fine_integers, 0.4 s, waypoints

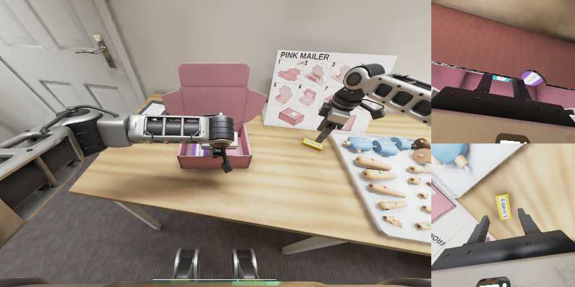R 502 -392 867, -1 0 -100, -87 50 1, 62. L 468 -9 833, 50 2 -86, -2 100 1, 38. Base. Head 0 49. Camera 118 0 1246, 66 0 -75, 0 -100 0
50244,-39202,86674,15743,-27103,-42,6179,46751,-872,83311,-249,26132,164,3837,0,0,0,13,8491

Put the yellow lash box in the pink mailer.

50242,-39190,86692,15707,-27166,-79,6179,46737,-765,82135,-263,26239,149,5137,5,0,2,50,8487
